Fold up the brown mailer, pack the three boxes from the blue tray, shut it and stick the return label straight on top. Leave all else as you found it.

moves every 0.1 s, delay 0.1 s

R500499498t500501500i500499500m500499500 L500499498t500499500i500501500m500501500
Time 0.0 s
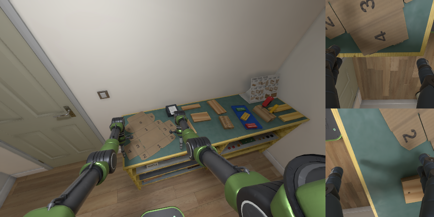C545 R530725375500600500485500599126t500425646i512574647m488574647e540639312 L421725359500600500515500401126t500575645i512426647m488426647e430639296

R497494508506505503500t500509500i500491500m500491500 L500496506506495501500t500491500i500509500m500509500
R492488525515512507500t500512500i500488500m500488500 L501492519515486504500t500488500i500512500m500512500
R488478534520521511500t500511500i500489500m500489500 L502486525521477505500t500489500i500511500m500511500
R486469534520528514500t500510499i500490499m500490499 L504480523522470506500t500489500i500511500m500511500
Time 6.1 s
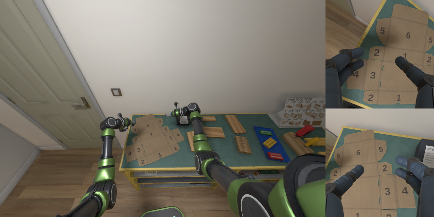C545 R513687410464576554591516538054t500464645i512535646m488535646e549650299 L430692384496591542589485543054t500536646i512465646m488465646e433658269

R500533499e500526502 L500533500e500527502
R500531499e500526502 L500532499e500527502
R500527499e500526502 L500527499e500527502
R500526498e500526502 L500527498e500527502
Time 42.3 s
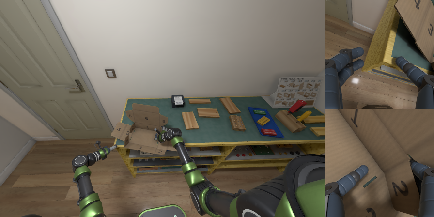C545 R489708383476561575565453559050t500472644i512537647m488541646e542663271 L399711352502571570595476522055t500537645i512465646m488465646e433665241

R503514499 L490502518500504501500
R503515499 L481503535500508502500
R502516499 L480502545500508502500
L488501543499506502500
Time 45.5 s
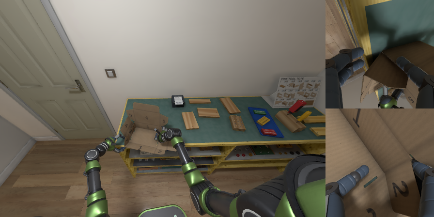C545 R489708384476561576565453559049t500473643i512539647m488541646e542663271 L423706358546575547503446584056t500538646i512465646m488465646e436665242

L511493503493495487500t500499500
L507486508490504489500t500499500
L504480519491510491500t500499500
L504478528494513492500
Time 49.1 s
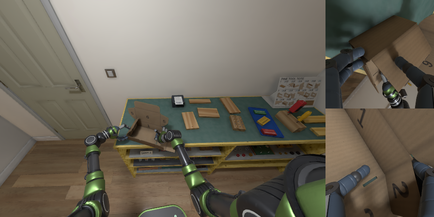C545 R489708384476557579566450556048t500474643i512540647m488541646e543664268 L430694373558569543540429558053t500535645i512466647m488464647e427661260

L510500498504512522500i500499500
L509502499500512522500i500498500
L509504500497513522500
L509506501494512522500m500507500
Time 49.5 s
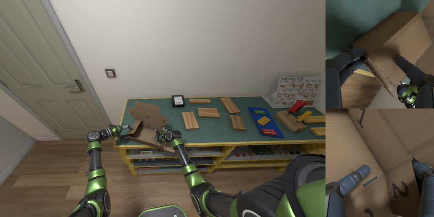C545 R489708384476557579566450556048t500474643i512539647m488541646e543664268 L432694372546580539562439549054t500536646i512466647m488464646e428661261

L509510501493510523500t500500499i500499500
L508513502491507522500
L506515503489505520500
L502515503491507517500
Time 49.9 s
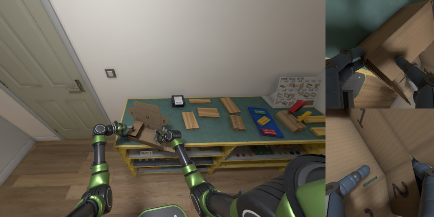C545 R489708384477557579566450556048t500474643i512539647m488541646e542664268 L434697372529591528579460546053t500536645i512465647m488467646e429659266

L499512501495512514500m500503500
L496509500500518512500m500502500
L494508501503521511500m500501500
L495508504505520510500m500499500
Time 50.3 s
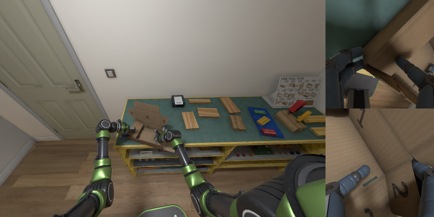C545 R489708384476557579566450556048t500474643i512539647m488540646e542664268 L433700372518596521590475536054t500538645i512465647m488469646e429657271

L499509509505515507500t500497501m500498500
L503511514506508504500m500498500
L507513519506501502500m500498500
L508513519505498501500t500498500m500499500
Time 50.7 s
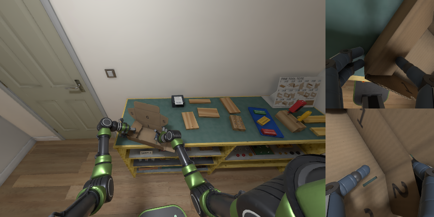C545 R489708384477557579566450556048t500475643i512539647m488540646e542664268 L433702375515596524596480521054t500536646i512465647m488466647e429655275

hold
hold
hold
L500502501
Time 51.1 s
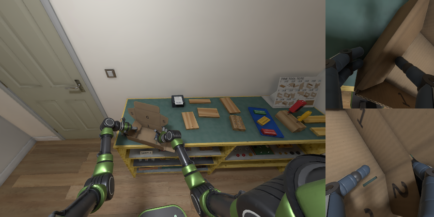C545 R489708384477557579566450556048t500475643i512539647m488540646e542664268 L435704379514595528595479522054t500535646i512465647m488464647e430654276

Lt500501500
L500502502501501500500t500499500i500504500m500501500
L502502506504506502500i500505500
L504503512507512504500t500499500i500505500m500501500
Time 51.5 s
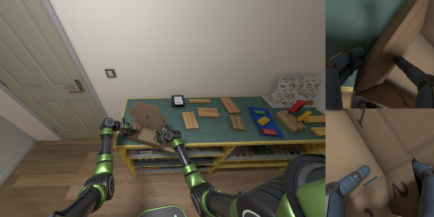C545 R489708384477557579566450556048t500475643i512539647m488540646e542664268 L435704380514595528595479521053t500535645i512466647m488464647e430654277

L506503515510517506500i500505500m500499500
L506503515511518506500i500505500m500499500
L505502514511518507500i500506500
L504501513511518507500i500506500
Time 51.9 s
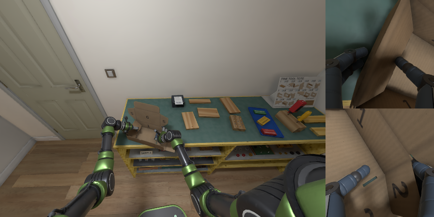C545 R489708383477557579566450556048t500475643i512539647m488540646e542664268 L436705384515592535599484502050t500535645i512472647m488464647e429652280

L503501512511518508500i500506500
L503501512511517508500i500506500
L502504511509514507500i500506500
L501505511508510505500i500501500m500501500
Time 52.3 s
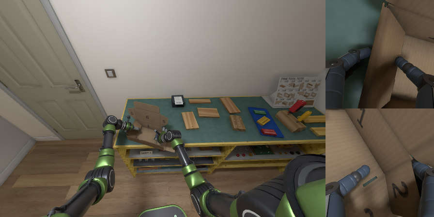C545 R489708384477557579566450556048t500475643i512539647m488540646e542664268 L437705388515589544598493481048t500535645i512478647m488464647e429651283

L500506511508508503500t500493499i500504498m500505499
L500506510507506502500i500504498
L498507509507505501500t500493499i500505499m500505500
L498507509506504501500t500493499i500505499m500504500
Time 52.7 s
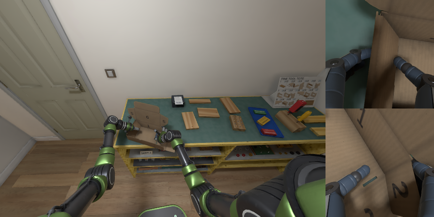C545 R489708384477557579566450556048t500475643i512539647m488540646e542664268 L437706391516585550596498472041t500532645i512481646m488468646e429649285

L497508508506502500500t500493499i500506499m500505500
L497507507505501500500t500492499i500506499m500505500
Lt500492499i500506499m500506499
L498502503t500492499i500507499m500506499
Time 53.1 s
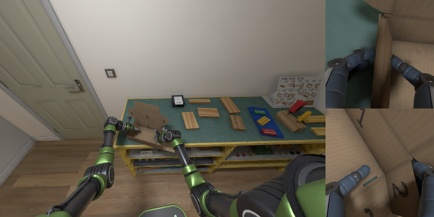C545 R489708383477557579566450556048t500475643i512539647m488540646e542664268 L437708394517582554595500469029t500526644i512486645m488473646e428648286

L499500502t500491498i500507499m500506499
L499499502t500490497i500508498m500505499
L499499502t500488497i500508497m500505499
L499498502500500500500t500487497i500509497m500505499
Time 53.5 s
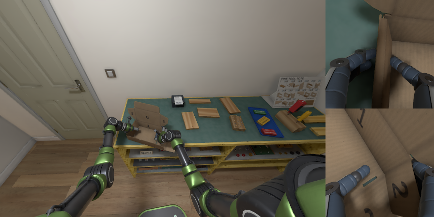C545 R489708384477557579566449556048t500475643i512539647m488540646e542664268 L436708394518582555595500469025t500525644i512488646m488479645e428648286

L499497502t500486496i500510496m500504499
Lt500486496i500512496m500504499
L499496502t500485495i500513495m500504499
Lt500485495i500514495m500504499
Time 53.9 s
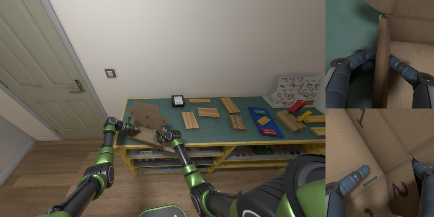C545 R489708383477557579566450556048t500475643i512539647m488540646e542664268 L436708394518582555595500469019t500522644i512488646m488484644e428648286

L500495502t500485495i500515494m500504499
L500495502t500485495i500516494m500504499
L500498502501499501500t500485495i500518493m500504499
L500501501t500485494i500519492m500504499
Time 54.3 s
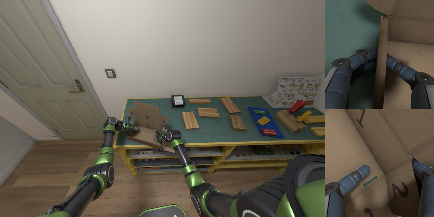C545 R489708383477557579566450556048t500475643i512539647m488540646e542664268 L436708394517582554595500469011t500517643i512490646m488488643e428648286

R502514498498497494500 L500502497501497501500t500485494i500520491m500506499
R502514498499494494500 L499501492500495501500t500485494i500521491
R502514499499491494500 L499501485500492501500t500485494i500521490m500506498
R502514500499488493500 L498501480500490500500t500485493i500522489m500507497
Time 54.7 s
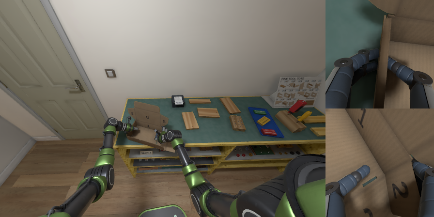C545 R489708383474556578565450557048t500475643i512539647m488540646e543664268 L436708393514582556596502473005t500513643i512493646m488491643e429649284

R502514500499487493500 L498501477500488500500t500484493i500523488m500508497
R501514501499487493500 L498501477499488500500
R501514500499488493500 L499501479499490500500
R501514500499490493500 L500501483500492500500
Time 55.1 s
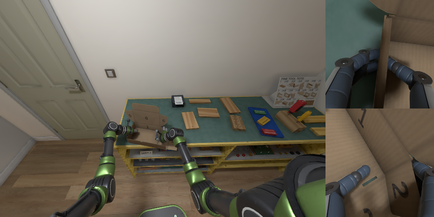C545 R489708384465556575557449565047t500475643i512539647m488540646e543663271 L434708387507582557599502486004t500513643i512493646m488492643e431655275

hold
L501501493
L501501496499499500500
hold
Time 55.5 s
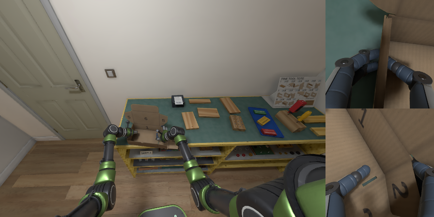C545 R489708384460556572553450568047t500475643i512539647m488540646e543662273 L434708384503581558600502492004t500513643i512493646m488492643e432658269

hold
hold
L501500499499501499500t500492497i500512495m500504499
L502500500499502499500t500501500i500501500m500501500
L502500501498503499500t500502500i500499500m500499500
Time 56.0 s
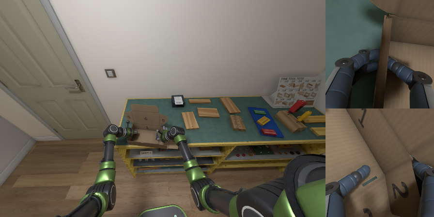C545 R489708384460557572552450569047t500475643i512539647m488540646e543662273 L434708384504582558600501492005t500514643i512493647m488491643e432658269

L502498501498503499500t500503500i500498500m500497500
L502492500495502500500t500503500i500497499m500497500
L501484498491502500500t500508501i500489499m500491501
L501474495486501501500i500484499m500488502
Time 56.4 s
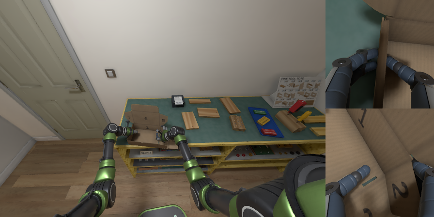C545 R489708384460557572552450569047t500475643i512539647m488540646e543662273 L435707384506583555599500489013t500517643i512488647m488488644e432657271

L500467492482501502500t500506501m500490502
L500462490479500502500t500503501i500493500
L501461489479500503500t500502501i500499500m500497501
L506469490482500502500
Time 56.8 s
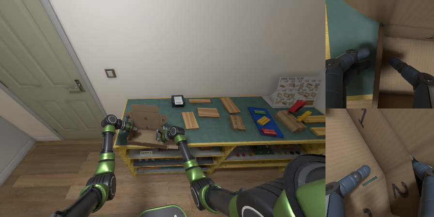C545 R489708384460557572552450569047t500475643i512539647m488540646e542662273 L435697381505592538599500488032t500524645i512475646m488477646e431654277

L511480490486500502500
L515492492490500501500
L515500493493500501500
L511507496
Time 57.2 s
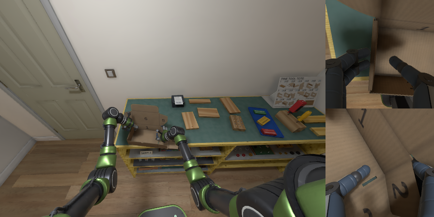C545 R489708384460557572552450569047t500475643i512539647m488540646e542662273 L438690378503597524599500488032t500525645i512475646m488476646e432651283

L506513498497500500500
L502516499
L500517500
L500517499m500498502
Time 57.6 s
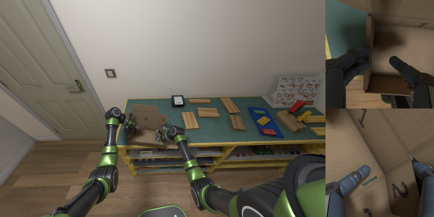C545 R489709385460557572552449569047t500475643i512539647m488540646e542662274 L440692377502598521599501488032t500525645i512476646m488477645e433651284

L501516499
Lm500497504
Lm500496505
hold
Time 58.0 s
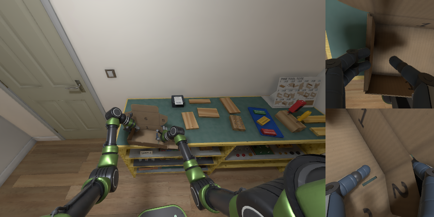C545 R489709385460557572552449568047t500475643i512539647m488540646e542662274 L440693378501598521599502488032t500525645i512476646m488478643e433650284

Lm500495506
L501512499t500506500i500495500m500488506
L500503499500500499500t500511501i500489501m500481506
L497495499501499501500t500510500i500490500m500478505
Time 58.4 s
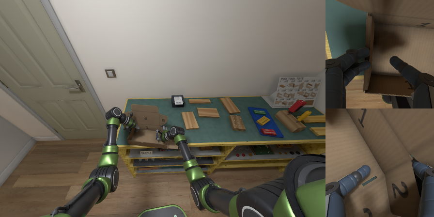C545 R489708385460556572552449568047t500475643i512539647m488540646e542662274 L440693378500598521599502488036t500528645i512473646m488477645e433650284

L490496499502498506500t500506500m500477504
L483504499503497511500m500478502
L486524499503497510500i500499500m500499498
L492544500m500508497
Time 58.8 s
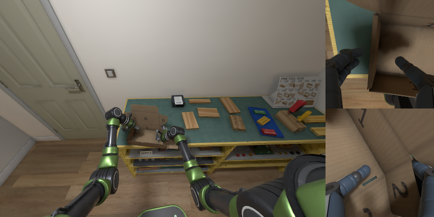C545 R489708384460557572552449569047t500475643i512539647m488540646e543662273 L437692377493597523599510490059t500536645i512465646m488454649e434651282

R501513499 L498553500m500510498
R502512499499499495500 L500549500
R505505500498500501500 L501538500
R509498500497501507500 L501528500
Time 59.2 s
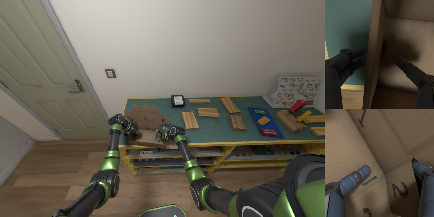C545 R489708384460557572552450569047t500475643i512538647m488540646e542662273 L436708377489597523599513492055t500536645i512465646m488464647e434653280

R514494498494501513500 L501517499
R517492494491500517500
R518492491489500519500 Lt500504502
R516492488488500519500i500501500m500495500 Lt500505503
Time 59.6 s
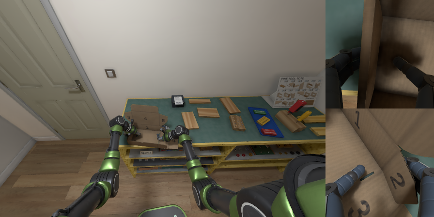C545 R493706383452555568559463571054t500465645i512534647m488540646e544662274 L436710377491597524599511491050t500532643i512465646m488464647e434653280

R511494485487504516500t500499500 Lt500507503
R506496487490505510500
Lt500509504
Ri500499499 Lt500509504
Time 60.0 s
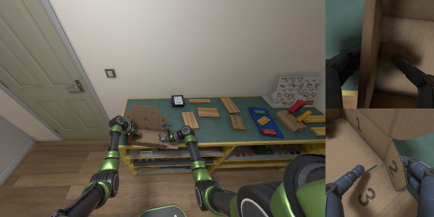C545 R496704379445555563566482573054t500464645i512536647m488536646e546663272 L436710377492597524599510491051t500532644i512465646m488464647e434653280

Lt500510504
Ri500498499 Lt500511503
L500501501500500500500
Lt500512503
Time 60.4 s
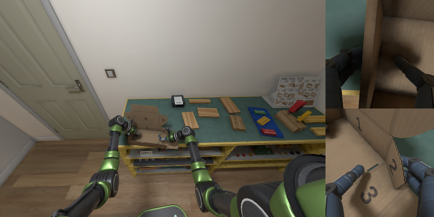C545 R496704378446555563567484572055t500464645i512537646m488536646e547663271 L436709377492597524599510491052t500533645i512465646m488464647e434653280

Ri500497500
L501502500t500511501
hold
R500499498499500500500 L502506497500500503500
